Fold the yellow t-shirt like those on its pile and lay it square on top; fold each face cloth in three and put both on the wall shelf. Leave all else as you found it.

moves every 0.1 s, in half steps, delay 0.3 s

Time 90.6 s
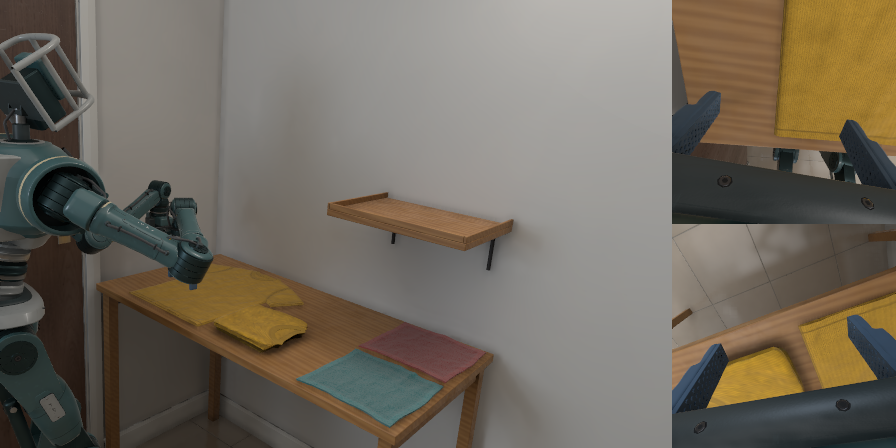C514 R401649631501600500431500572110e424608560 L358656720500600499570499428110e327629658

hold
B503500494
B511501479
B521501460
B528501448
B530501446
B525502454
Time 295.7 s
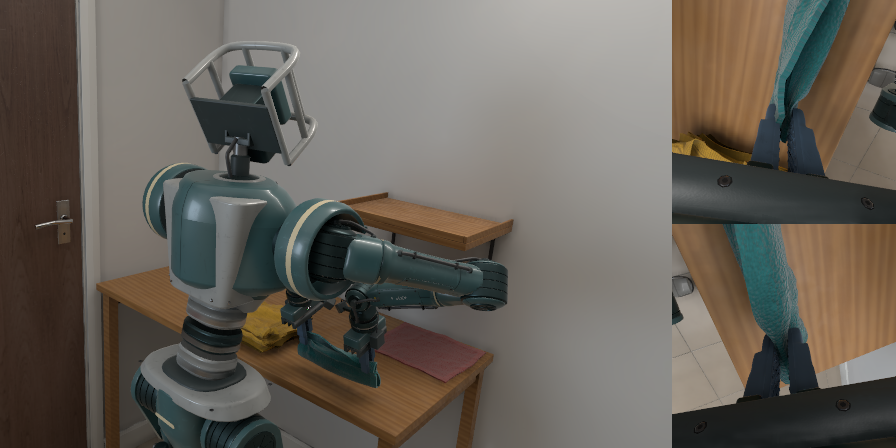C514 R534667559519596523559471575009e578587501 L495667590518596523440529425008e426618624

hold
hold
hold
hold
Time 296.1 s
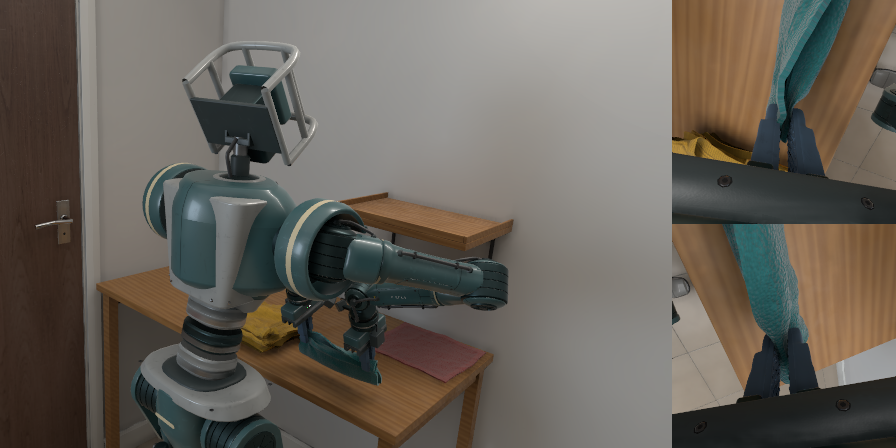C514 R534666559519595524559469575009e578587500 L495666590518595524441530425008e426618624

hold
hold
hold
hold
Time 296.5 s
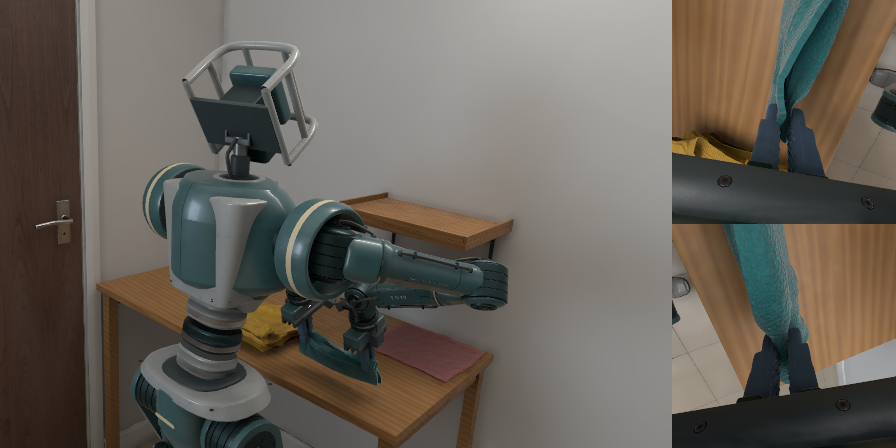C514 R534666559519595524559469575009e578587500 L495666590518595524441530425008e426618624

hold
hold
R500492500e499486506 L500492500e502490503
R500478500e499472506 L500478500e502476503
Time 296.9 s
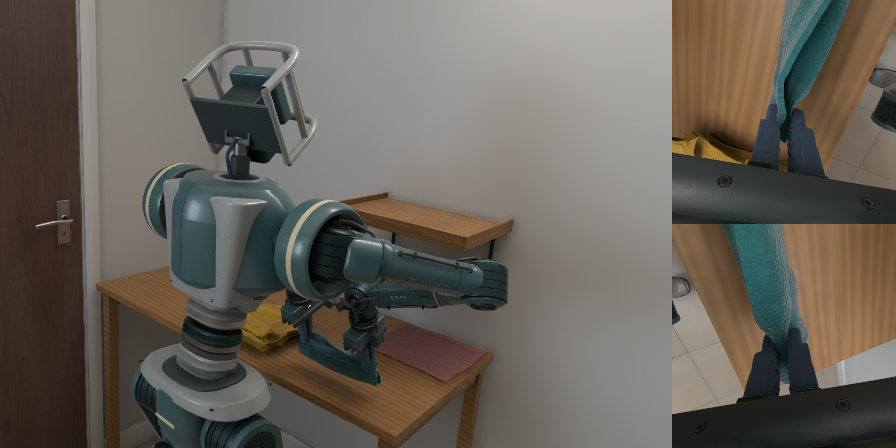C514 R534666559519595524559469575009e578587500 L495666590518595524441530425008e426618624

R500464500e500462503 L501464502e501464502
R500460500e500460500 L501460502e500460500
R500466500e500466500 L500466500e499464498
R500482500 L500482500e499478498
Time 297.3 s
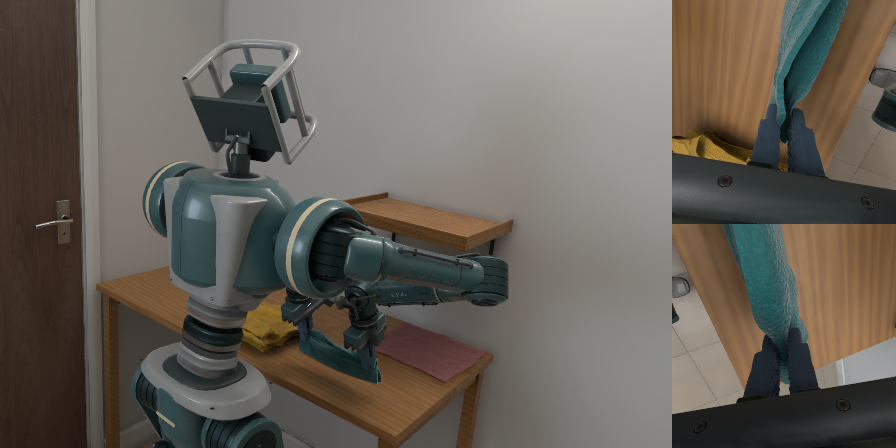C514 R534664559519595524559469575009e578584501 L495664589518595523441530425008e426616624

hold
hold
hold
hold
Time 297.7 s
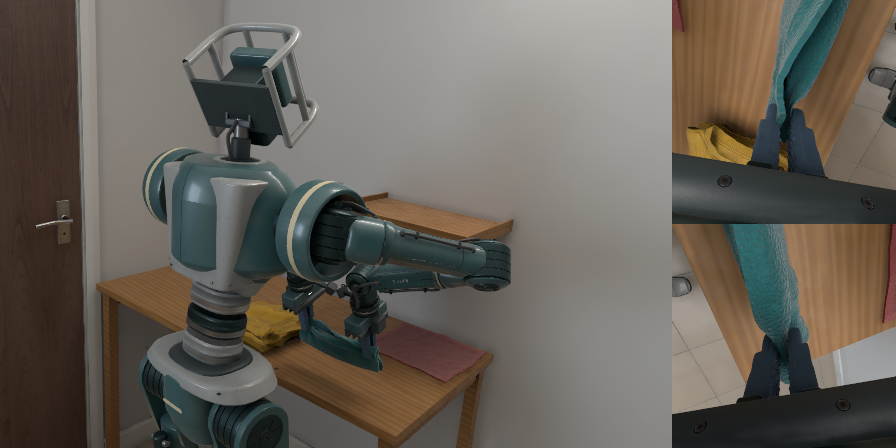C514 R534657559519595524559469575009e578577501 L495657590518595524441530425008e426609624

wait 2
R502492503502500499500 L501492504505500496500
R504482505505500496500 L502484506506500495500
R506474508506500495500 L506476508508500494500
R510466510508500494500 L508468511510500493500
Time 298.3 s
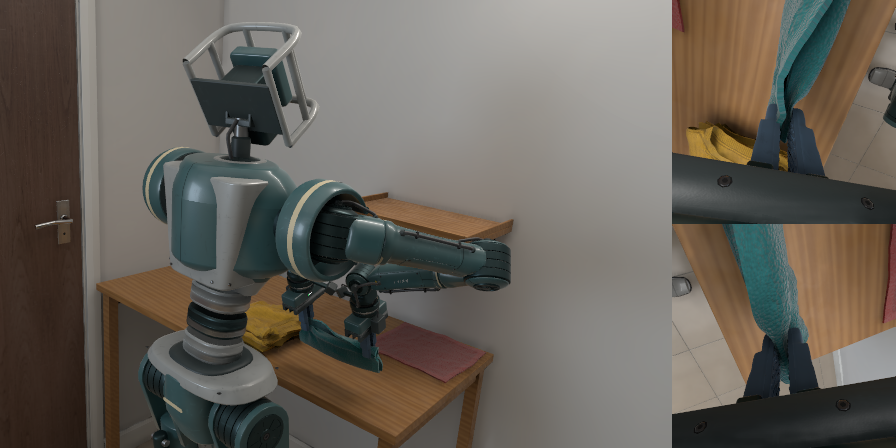C514 R534657559519595524559469575009e578577501 L495657590518595524441530425008e426609624

R512458513508502491500 L510458513510500493500
R511450514510500490500 L512448516511500492500
R513440518513500490500 L514438519513500490500
R515432521514500489500 L514432519514500489500
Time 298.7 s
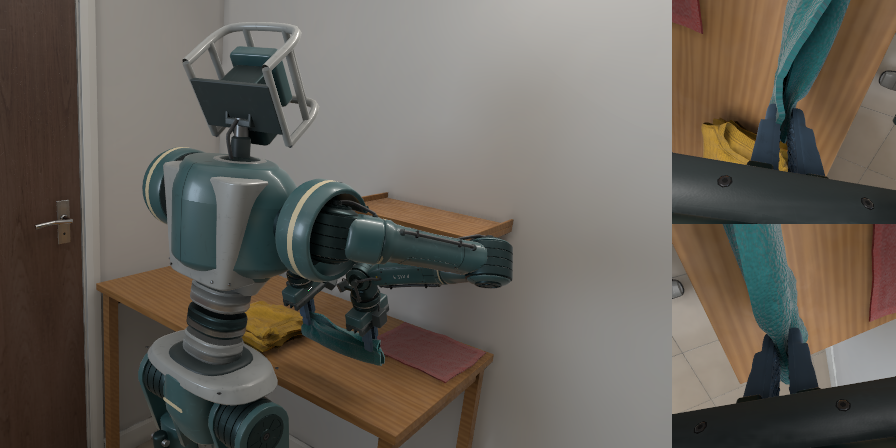C514 R535652561522594528558465573009e578575500 L496652591522593528442536427008e427608625

R515428521516500488500 L514428519516500488500
R514428519513500488500e501462502 L515428521516500488500
R514428519513500488500e502460499 L515428521514500489500e524448522
R514428519514500489500e500462497 L514426519514500489500e527424530
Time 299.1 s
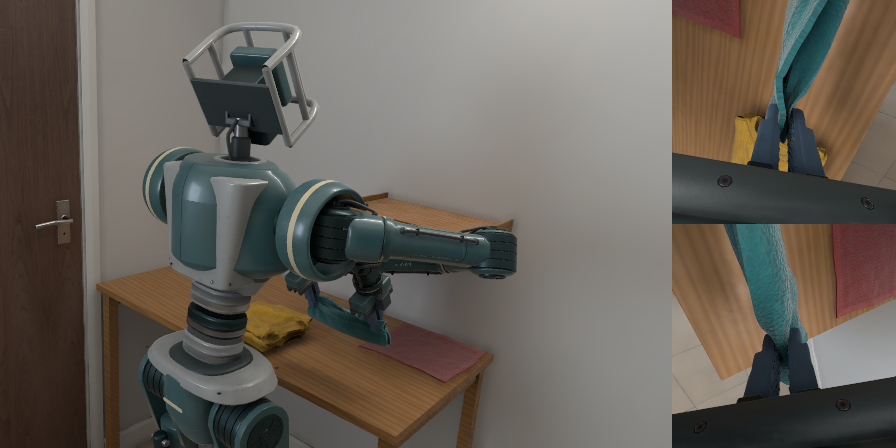C514 R538640564528589536555455570009e579570499 L499640595528589536445546430008e430603627

R514428519514500489500 L512426519514500489500e524412529
R513428518512500489500 L512426516513500490500e521412525
R509426516510500490500 L510426517511500492500e516410518
R509426516511500492500 L509426516511500492500e512406513
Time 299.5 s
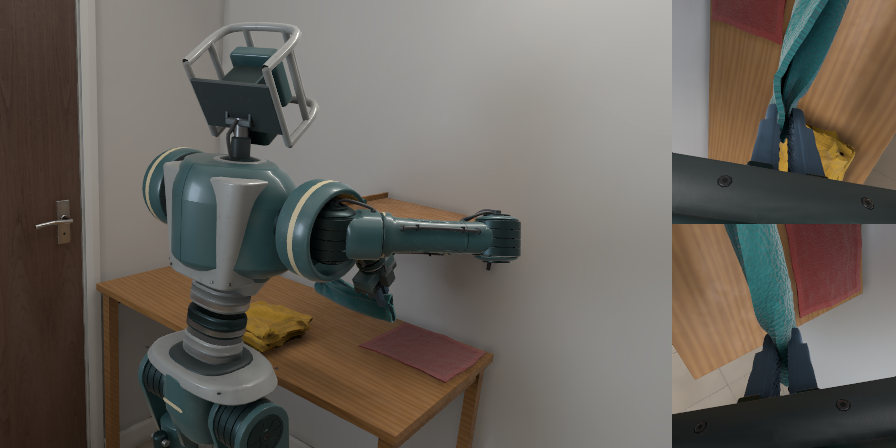C514 R541624569535582544551443565008e579562498 L502625599535582545449557436008e435593631

R511426514513500490500 L510424513513500490500e508402511
R510426513513500490500e497484492 L510422513513500490500e504402505
R510424513511500492500e496466491 L511422514511500492500e497402500
R511426514511500492500e494458492 L509426516511500492500e490404493
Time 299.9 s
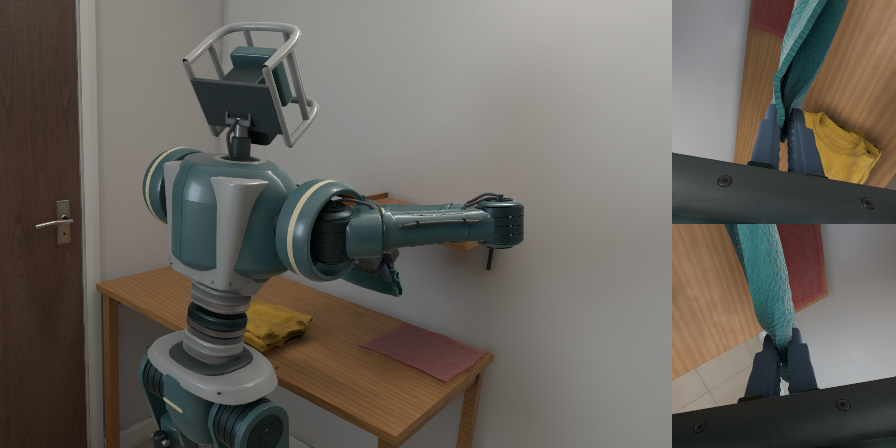C514 R543609572541576551547435560008e579555497 L504609602541576551453565441008e438574635

R512428519510500490500e492462493 L510428517511500492500e487414492
R513430520508500491500e494472495 L512428519510500493500e484440492
R517430522510500493500e492472493 L515428521508500494500e485460494
R518430524510500493500 L519430526508500491500e486470495
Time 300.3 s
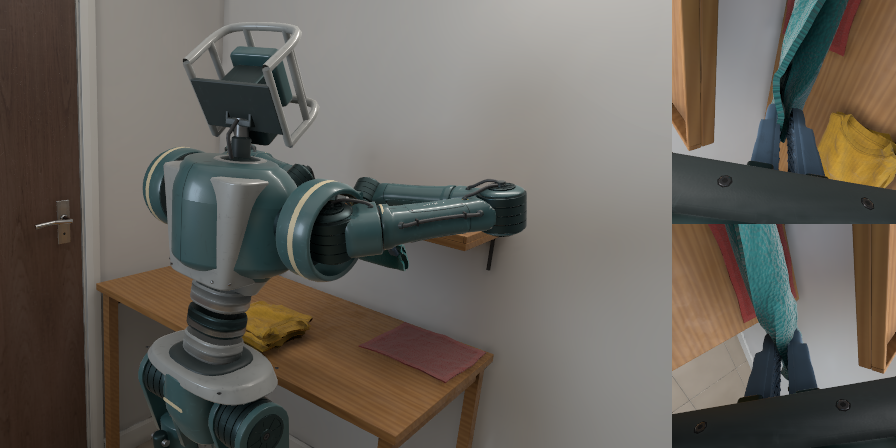C514 R545593575545569557543427554008e578548495 L506593605545568557457573447008e438553635

R521428529510500493500 L521428529510500490500
R523426535508500494500 L525426534510500493500
R527430540508500494500 L527428540508500494500
R528438541506500495500 L530436540508500494500
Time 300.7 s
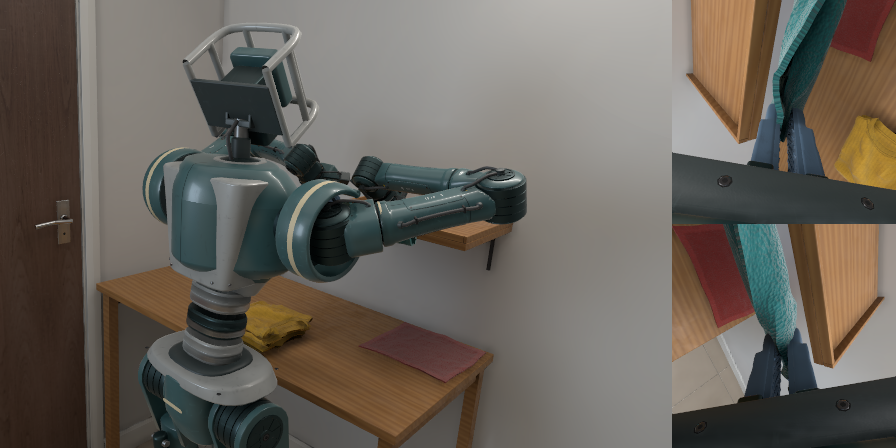C514 R548578579549562561539422549008e577542494 L509578609548563561461578451008e435543634

R531452542505500496500 L531452542
R533466545505500496500 L533466545505500496500
R537480550 L537478550
R541488555 L541486555
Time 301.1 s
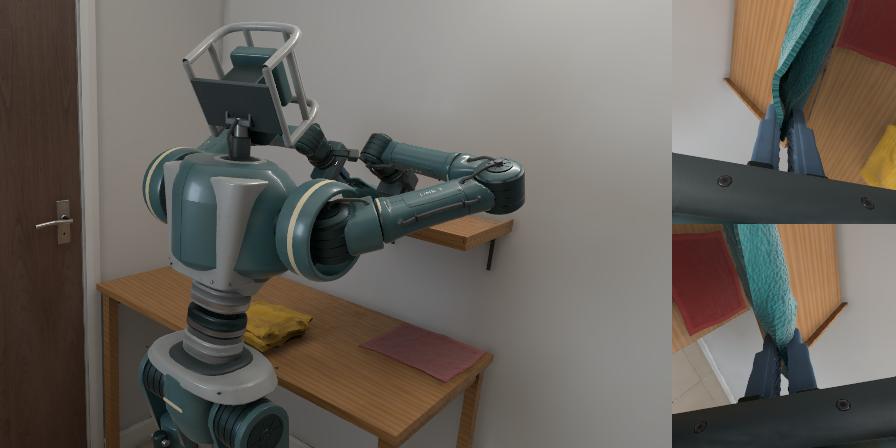C514 R555562588551557564536418545008e575537496 L516562618551557565464582456008e432538633

R544490559 L546492558
R546492563e495500526 L545492561
R546492563 L546494563
R549492563 L549494563
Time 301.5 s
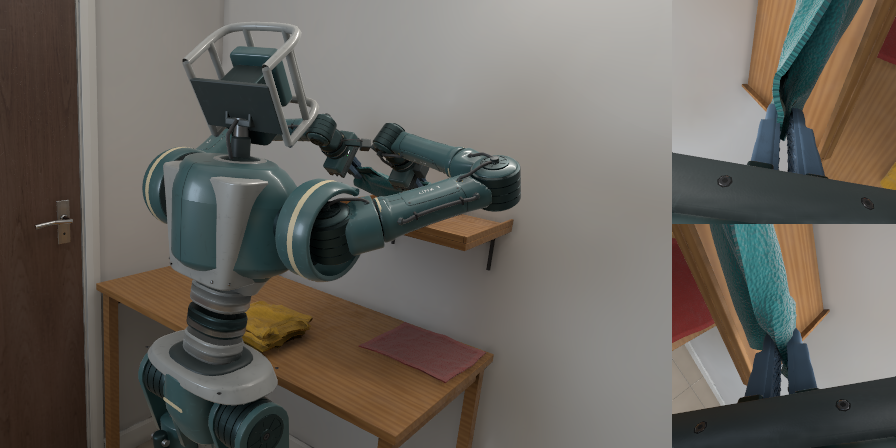C514 R562558597552556565534417544008e575538499 L523558627551556565465583457008e433539633

R549496563501500502500 L549496563
R549500563 L548498561
R545502561 L547504560500500500500
R544508559500500500500 L546508558
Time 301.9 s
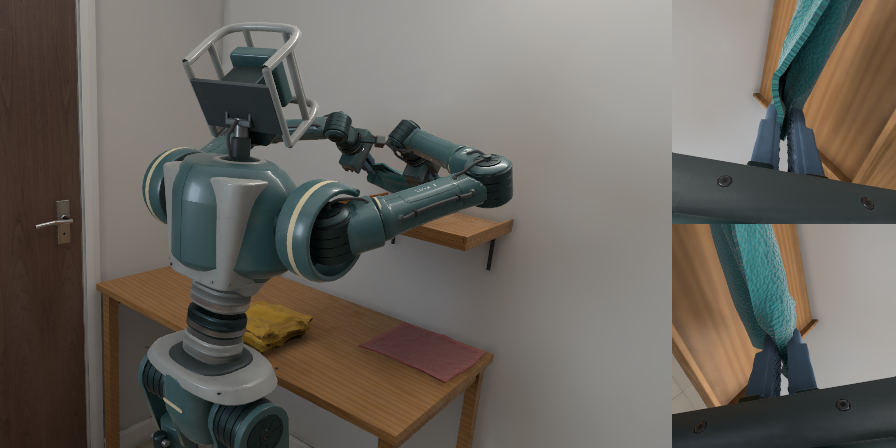C514 R572557610552556564534417544008e573538506 L533556640551556565465583457008e436541633

R544514559498500501500 L546514558498500501500
R543518558497500502500 L545518557497500502500
R539520553498500504500 L541520552497500502500
R536522545498500504500 L535520544497500502500
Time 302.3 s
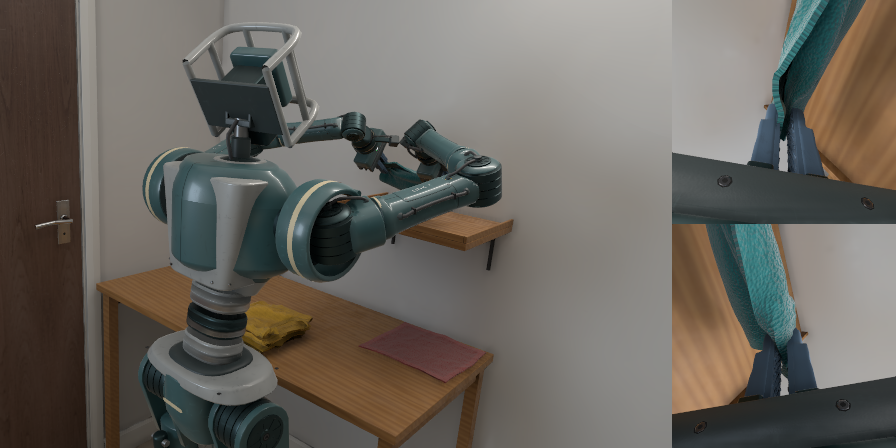C514 R582557623552557564535418544008e571540515 L543557653551556565465583456008e443543631

R529520536 L529518536
R523516531498498501500 L524516529497500500500
R517512522498500501500 L517514522
R512508516498500501500 L514508515498500501500
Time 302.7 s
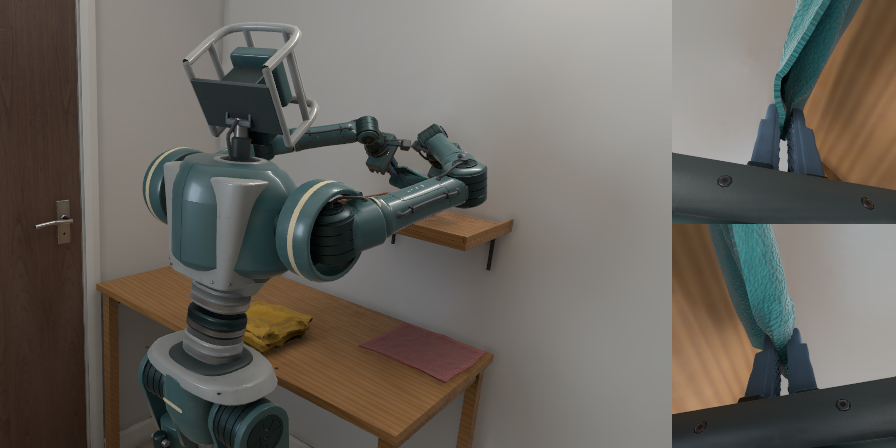C514 R591562634550560562537420547008e567543525 L552561664549559564463580454008e451546629

R506506508 L506504508
hold
R500500500
hold
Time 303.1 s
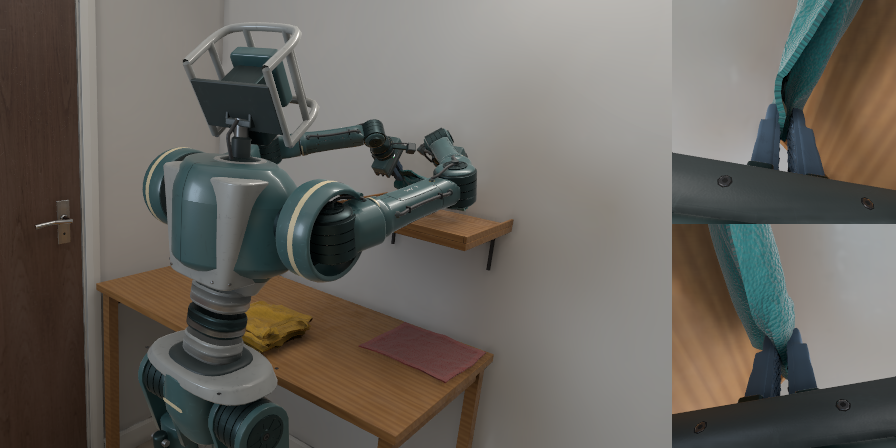C514 R595565639550561562538421548008e564545531 L556564669549561562462579452008e456548626

hold
R501500502 L502502503
R502500503500500503500 L505504506498500501500
R504502505 L506506508
R505504506 L506506508
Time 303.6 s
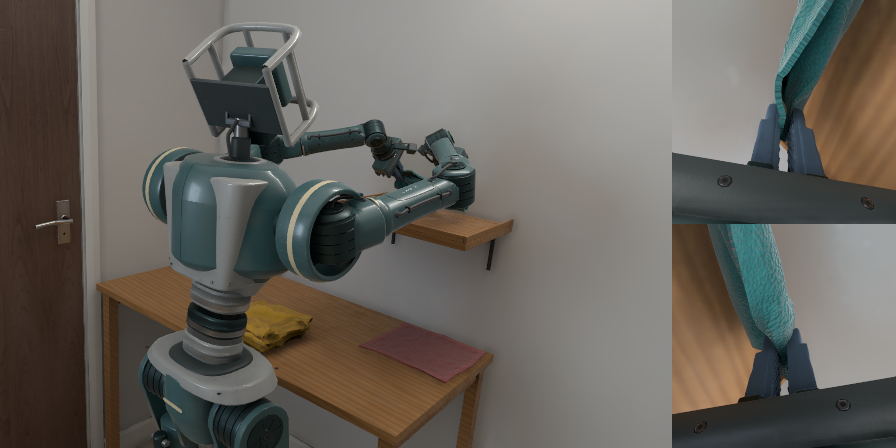C514 R595565639550561562538421548008e563545531 L556564669549561562462579452008e456548626

R506506508 L506506508
R506506508 L506506508
R506506508 L506506508
R506506508 L506506508
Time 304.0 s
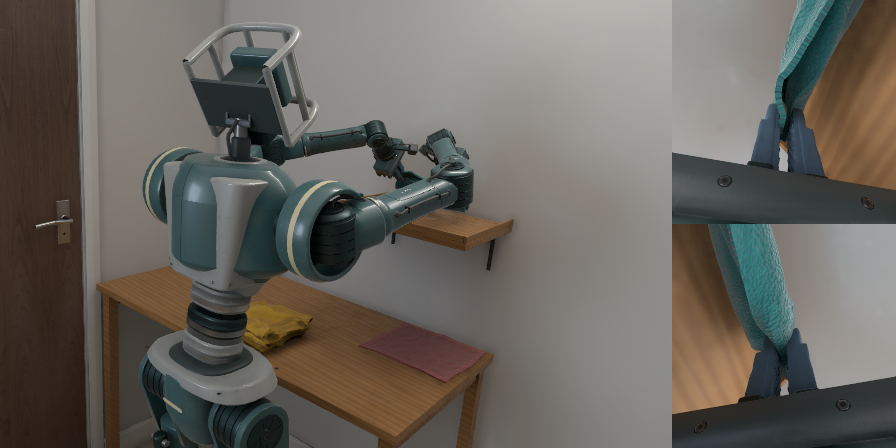C514 R596565640549562562539422548008e563546532 L557565671549562562461579452008e458548625

R504508509 L506506508
R505508506 L505508506
R505510506 L504508505
R504510505 L504510505
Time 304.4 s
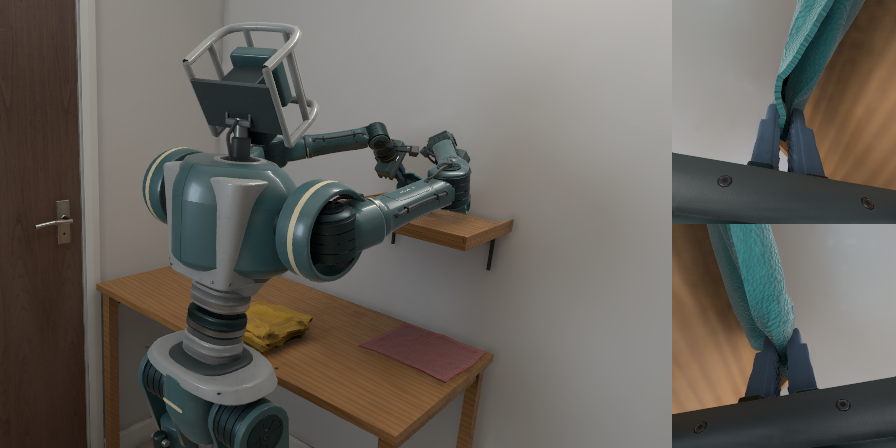C514 R597567642549562562539422548008e561547535 L559567673549562562461579452008e460549624

R504510505 L504510505
R502510503 L502512503
R501510502 L501512502
R501510502 L501512502498500501500
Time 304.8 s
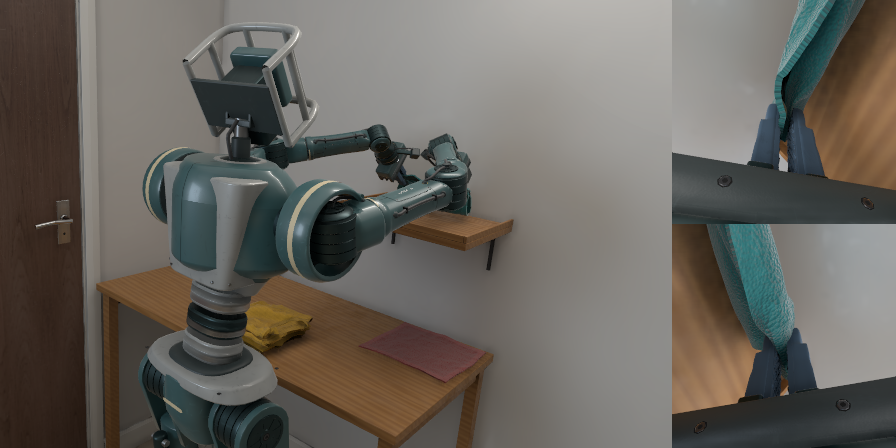C514 R598569643549562562539422548008e561548536 L559569674549562562461579452008e461550624

R501512502498500501500 L500510503
R500514500 L500510500
R500512500498500501500 L500512500
R499512498 L500512500498500501500e497500500
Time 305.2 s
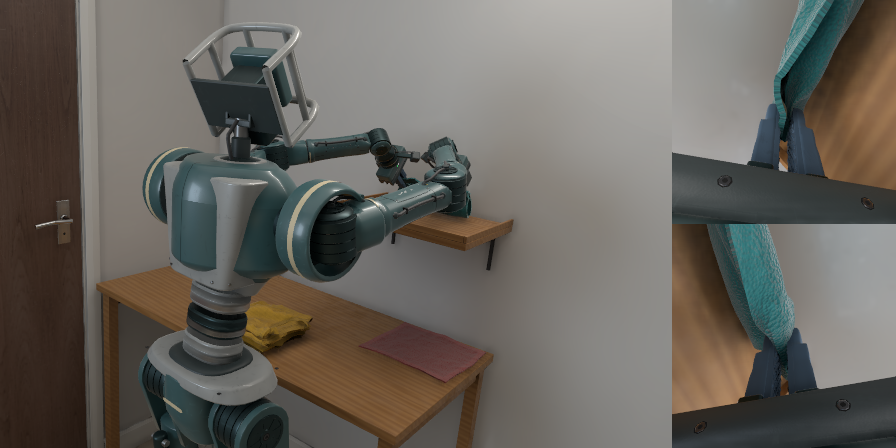C514 R599571644549562562539421548008e561549536 L560571674548562562461578451008e461551624

R499512498498500501500 L499512498e496496501
R498512497 L498510497498500501500
R498510497498500501500 L498510497498500501500
R496510495 L496510495
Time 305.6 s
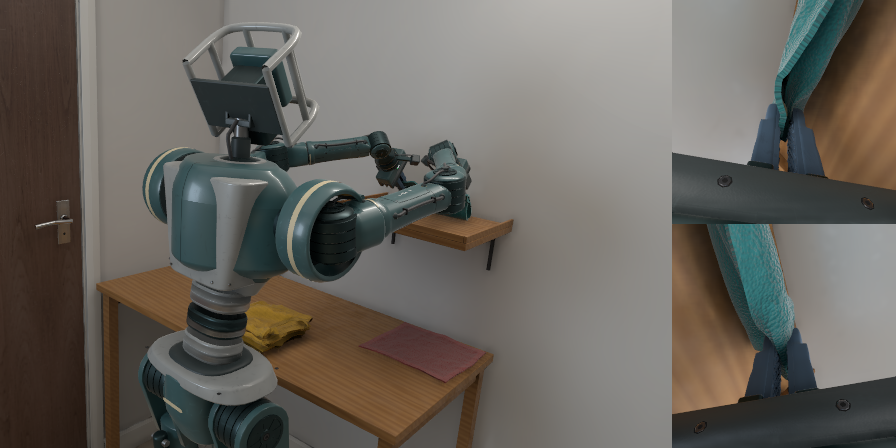C514 R598574644548563561539422549008e561550536 L560574674548563561461578451008e461552624

R495510494498500501500 L495510494498500501500
R495508494 L494510495498500501500
R495508494498500501500 L495508494
R494508492 L495508494498500501500
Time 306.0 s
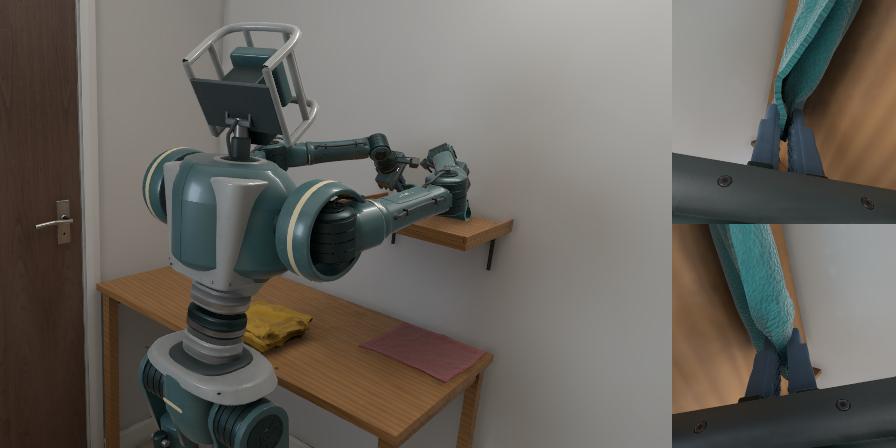C514 R598576643548564560540423550008e561551536 L559576674548564560460577450008e460552624

R494508492498500501500 L494508492
R494508492 L492508493498500501500
R494508492498500501500 L492508493498500501500
R496508491 L494508492
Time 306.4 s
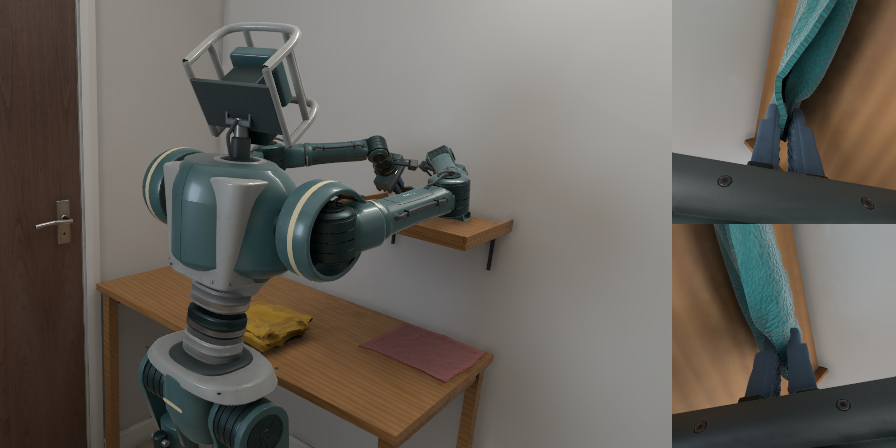C514 R597578642547565560540424551008e563551534 L558578672547565560460576449008e458553626

R496508491498500501500 L494508492498500501500
R494508492497500502500 L494508492497500502500
R492506493 L494508492
R494506492 L494508492
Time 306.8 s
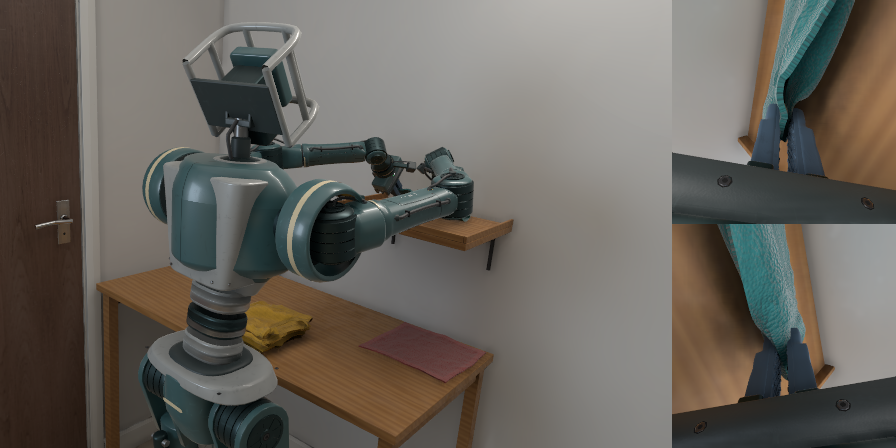C514 R596579640547565559540424551008e564551532 L557579671547565559459576449008e457554627

R494506492498500501500 L494508492498500501500
R494508492497500502500 L493506490497500502500
R493508490 L493506490
R493506490498500501500 L494506492498500501500
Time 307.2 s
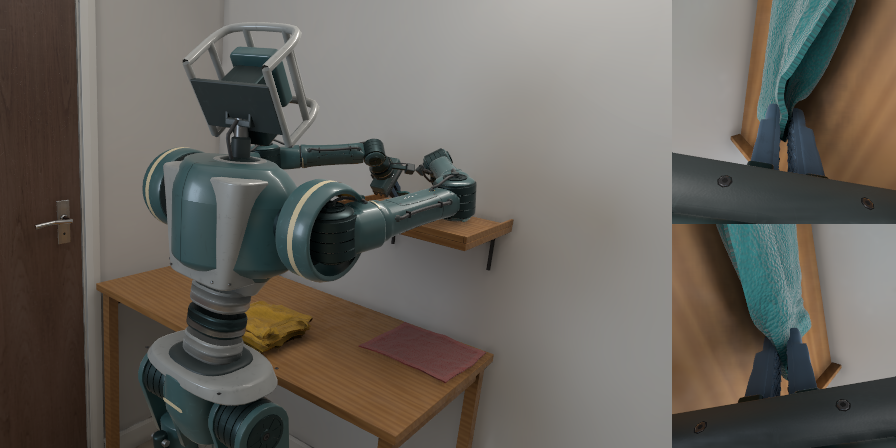C514 R594580639546566559541425552008e565552531 L556581669546566559459575448008e456554628

R494506492498500501500 L494506492497500502500
R494506492497500502500 L493506490
R493506490 L493504490
R493504490 L494504492498500501500
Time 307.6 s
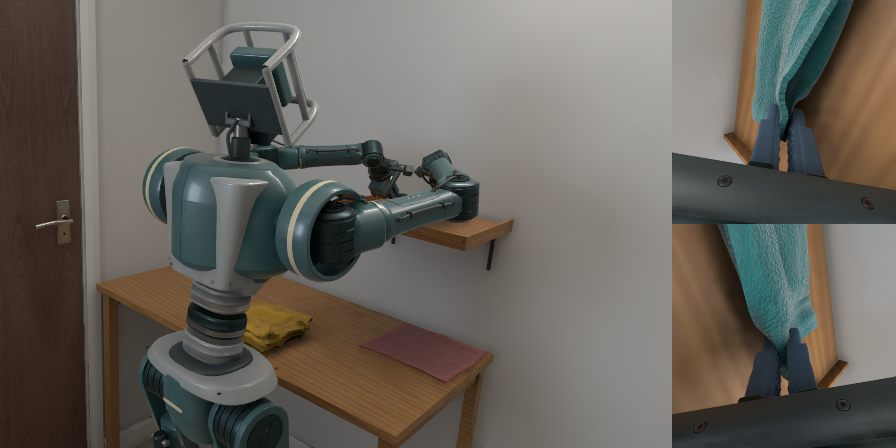C514 R593582637546568558542426553008e566552530 L554582667546568558458574447008e454555628

R494502492498500501500 L494504492497500502500
R495502494 L495504494
hold
hold
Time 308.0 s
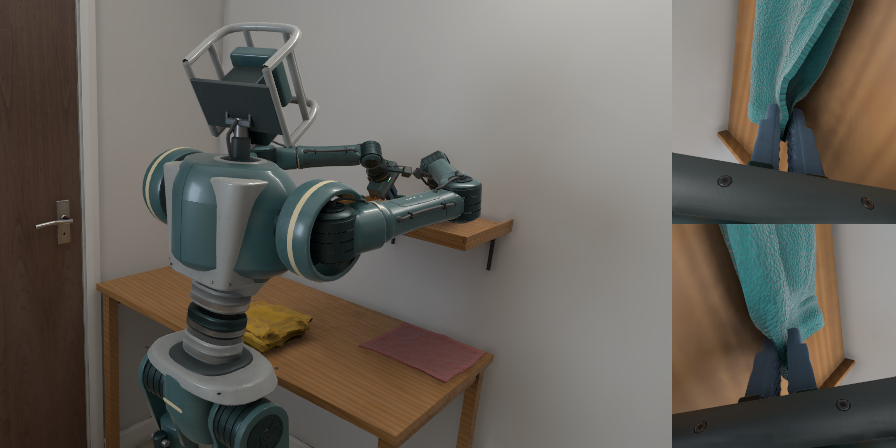C514 R591583635545569557543428554008e567552528 L553583666545569557457573446008e453555629

hold
R501498502500500500510 L500498500500500500510
R500496500501500502517 L497494500500500500516
R499496498 L497492500
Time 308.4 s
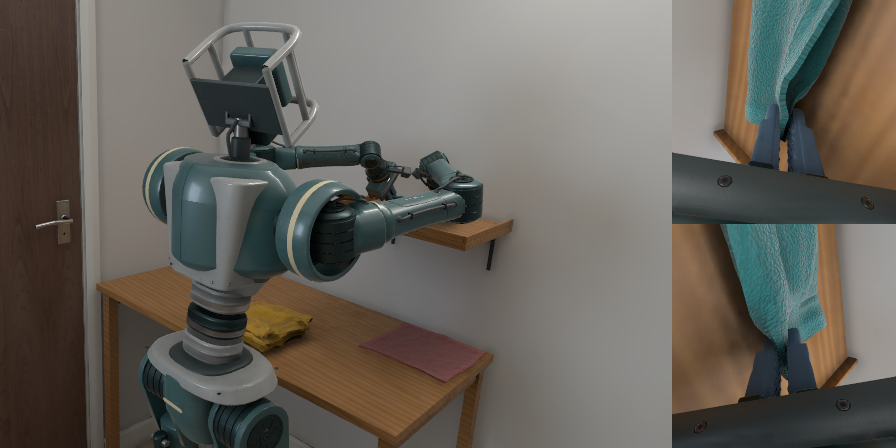C514 R591583634545569556543428555008e567552528 L552584665545570556457572445008e453555629

R498496497 L498494497
R496496495 L498496494
R494496492 L494498492
R490494487 L490496487
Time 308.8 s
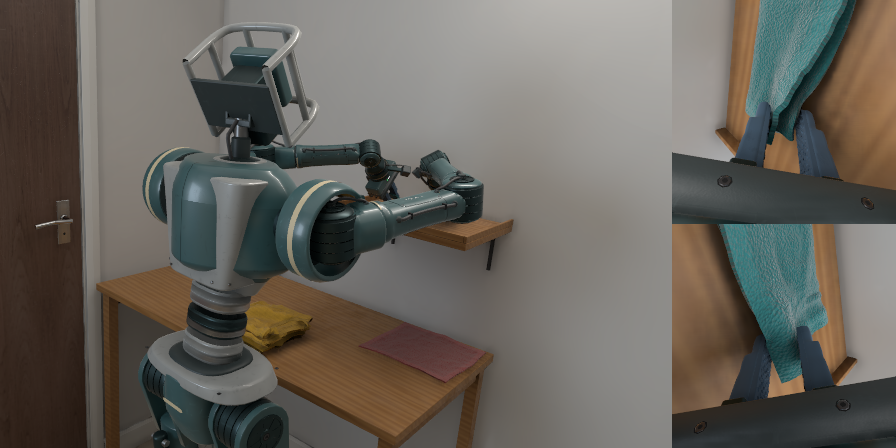C514 R591583634544569557544428554025e568551527 L552582665545570556457572445024e452554630

R487492482 L487492482
R481486474 L479486475
R476480468e511480472 L475482469
R469472461497500500500 L471474461
